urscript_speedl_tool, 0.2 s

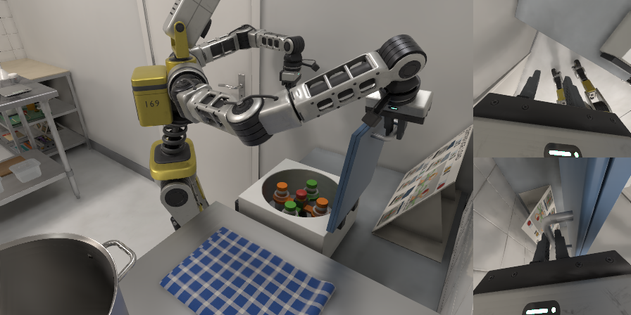R 346 310 622, 32 87 38, -77 0 63, 12. L 202 429 1170, 0 100 0, -41 0 -91, 46. Base. Camera 714, -1 51 86, 100 3 0

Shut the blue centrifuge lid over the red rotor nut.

speedl(in_tool([-0.012, 0.130, -0.021, -0.02, -0.02, 0.00]), a=5) # right
rq_move(239) # right
speedl(in_tool([0.000, 0.000, 0.000, 0.00, 0.00, 0.00]), a=5) # left
rq_move(149) # left
set_base([0.001, -0.001, 0.00])
